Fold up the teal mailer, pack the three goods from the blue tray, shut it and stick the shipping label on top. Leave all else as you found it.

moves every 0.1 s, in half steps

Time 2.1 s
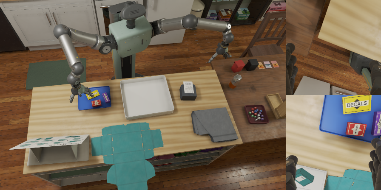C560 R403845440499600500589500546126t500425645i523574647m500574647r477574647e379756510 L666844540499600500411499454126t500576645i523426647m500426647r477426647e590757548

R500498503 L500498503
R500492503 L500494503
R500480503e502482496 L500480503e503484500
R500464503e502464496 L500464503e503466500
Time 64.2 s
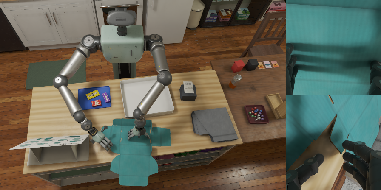C560 R453886363555573460559431457033t500474645i523524646m500524647r477524647e372818453 L508890385497600491600502496126t500577645i523424646m500426647r477426647e547790449

Lt500498500
Li500508503
Li500509504
Lt500497501
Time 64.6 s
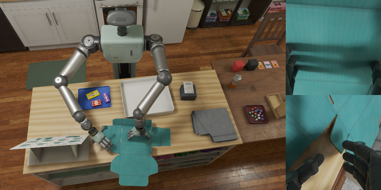C560 R453886363555573460559431457033t500474645i523524646m500524647r477524647e372818453 L508890385497600491600502496126t500577644i523424645m500426647r477426647e547790449

R518504497 Li500510504
R537506493 Li500511504
R550504491 Lt500496502
R551500493 Li500511504
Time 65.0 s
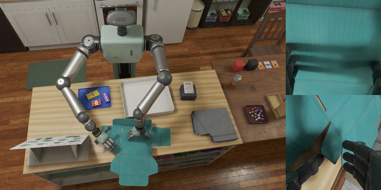C560 R461887362556573460559431457033t500474645i523524646m500524647r477524647e377819451 L508890385497600491600502496126t500577644i523424646m500426647r477426647e547790449

R547482496 Li500512504
R542460497 Lt500495503
R548454498 Li500513505m500500501
R555464498e533478481 Lt500494503m500500501
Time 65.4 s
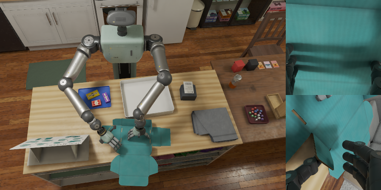C560 R470879362555573460559431457034t500473645i523524646m500524647r477524647e382817448 L508890385497600491600502496126t500577645i523424646m500426647r477426647e547790449

R565480498 Li500513505m500500499
R567498497501500502500t500501500 Lt500494502i500514505m500500499
R564518496505500507500
R558532496508500511500t500502500 Li500515505
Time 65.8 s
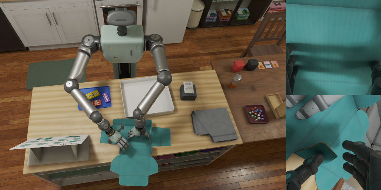C560 R484880361553575461561434456034t500473645i523524646m500524647r477524647e393815444 L508890385497600491600502496126t500577644i523424646m500426646r477426647e547790449

R548542495511500512500 Lt500493503
R534544496510502510500 Li500516506
R518532497505502507500
Lt500492503i500517506
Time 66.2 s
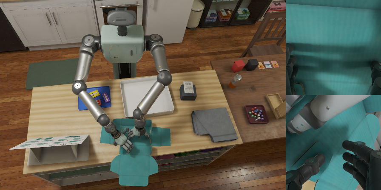C560 R489886361548580465565441452030t500477644i523524646m500524647r477524647e406815441 L509890385498600491600502496126t500577644i523423646m500426646r477426647e547790449

R493480500498500497500
R478442501493500490500t500496501 Li500518506m500501501
R458414500489500488500e418474512
R451416503491498487500e420472515 Lt500492503i500519506
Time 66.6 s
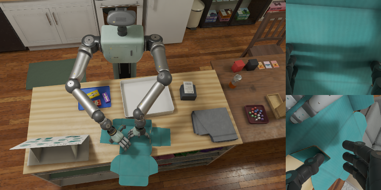C560 R483873361553575461561434456033t500474645i523524646m500524647r477524647e396812443 L509890385498600491600502496126t500577644i523424646m500426647r477426647e547790449

R464440501494500492500t500499500
R487476499498500497500 Lt500491504i500520506
R502498499
Lt500490504i500521506
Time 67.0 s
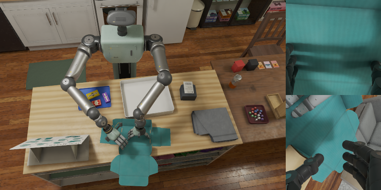C560 R480868362555573459559431457033t500474645i523524646m500524647r477524647e389810444 L508890385497600491600502496126t500577644i523424646m500426647r477426647e547790449

hold
hold
Lt500489504i500522507
R493502522500494500500t500497500i500503500m500504500r500504500
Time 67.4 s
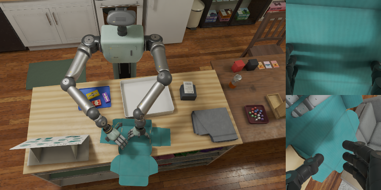C560 R480868362556573460559431457033t500474645i523525646m500524647r477524647e389810444 L508890385497600491600502496126t500577644i523424646m500426647r477426647e547790449

R477500561500484497500t500496500i500505500m500505500r500505500 Li500523507m500501500
R463500590498476494500i500504500
R461500597498474494500 Li500524507
R462502598498474494500e420504547 Lt500488505i500525507m500501500
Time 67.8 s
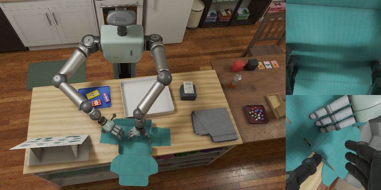C560 R472867381564570469563429469041t500470645i523529646m500529647r477529647e373812452 L508890385497600491600502496126t500577644i523424646m500426647r477426647e547790449

R465502599498474494500
R465502599499474496500 Li500525507
R465500599499472496500
R466500598498472494500 Lt500487505i500526507
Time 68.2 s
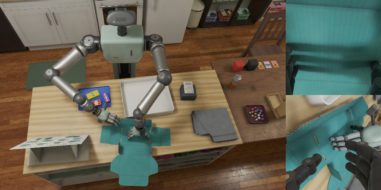C560 R464867404572567481565426483042t500470645i523529646m500529647r477529647e357813464 L508890385497600491600502496126t500577645i523424646m500426646r477426647e547790449

R465502599498474494500
R484510592498482487500e451504559 Li500527507
R519526585495494476500e462522557 Lt500486505
R538548554496502473500
